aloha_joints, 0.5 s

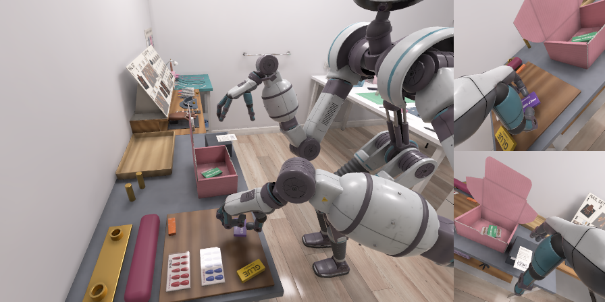R joints 49 -16 -6 134 -9 -115 -5, 612 -63 982, 5 11 -99, 99 10 6, 119, tips 21 -14 152, 30 130 154, 6 130 155. L joints 30 61 -5 117 52 -64 17, 640 419 843, 3 -1 -100, -98 19 -3, 17, tips 24 -32 133, 26 -83 135, 9 -54 83. Torso joints 426. Base. Camera 696 833 1375, -4 -84 -54, -100 4 0
[0.529, 1.062, -0.082, 2.045, 0.914, -1.114, 0.296, 0.14, 0.024, -0.032, 0.133, 0.026, -0.083, 0.135, 0.009, -0.054, 0.083, 0.852, -0.281, -0.100, 2.343, -0.161, -2.011, -0.082, 1.00, 0.021, -0.014, 0.152, 0.030, 0.130, 0.154, 0.006, 0.130, 0.155, 0.426, 0.000, 0.000, 0.000]

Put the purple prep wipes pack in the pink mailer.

[0.835, 0.966, -0.299, 2.051, 1.034, -1.238, 0.100, 0.01, 0.025, -0.036, 0.132, 0.027, -0.079, 0.133, 0.009, -0.055, 0.079, 0.851, -0.281, -0.099, 2.344, -0.160, -2.011, -0.082, 1.00, 0.021, -0.014, 0.152, 0.030, 0.130, 0.154, 0.006, 0.130, 0.155, 0.426, 0.000, 0.000, 0.000]
